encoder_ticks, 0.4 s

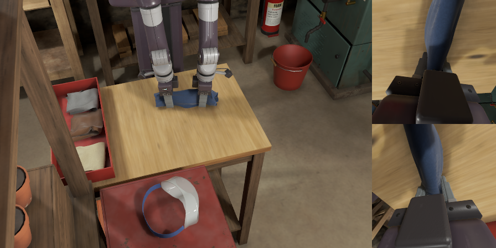R joints -16 71 5 90 24 12 -84, 463 -57 813, 2 10 -100, 97 -24 0, 34. L joints -13 75 3 80 14 23 -104, 494 67 814, -3 -9 -100, -97 24 0, 32. Torso joints 812. Base. Camera 1555 -219 1874, -66 14 -74, 23 97 -3
1871,2857,2106,3069,2319,2189,1096,34,1898,2902,2082,2958,2204,2307,870,32,812,0,0,2048

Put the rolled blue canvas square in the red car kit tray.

1871,2859,2105,3067,2317,2192,1094,24,1897,2901,2084,2960,2200,2300,874,24,812,0,0,2048
